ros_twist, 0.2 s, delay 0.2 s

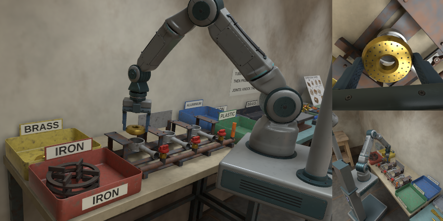R 573 51 91, 1 -1 -100, -86 -51 0, 79. Base. Camera -30 960 470, 44 -86 -26, -87 -48 9

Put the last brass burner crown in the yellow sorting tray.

twist: {linear: {x: 0.066, y: 0.080, z: 0.030}, angular: {x: 0.00, y: 0.00, z: 0.70}}
gripper: {position: 0.066}
cmd_vel: {linear: {x: 0.000, y: 0.000}, angular: {z: 0.00}}
